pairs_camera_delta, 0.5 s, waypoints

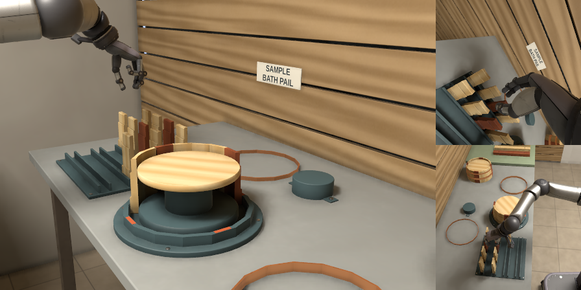R -224 -152 1132, 7 98 20, 80 -17 57, 22, tips 13 22 105, 19 57 106, 6 57 105, -8 34 55. Base. Camera 380, 0 -96 -29

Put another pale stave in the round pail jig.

position x=-29 y=-14 z=+40 rotation rx=+7.8 ry=+3.5 rz=+1.9 grip=+1 thumb thumb_x=+0 thumb_y=+0 thumb_z=+0 ring ring_x=+0 ring_y=+1 ring_z=+0
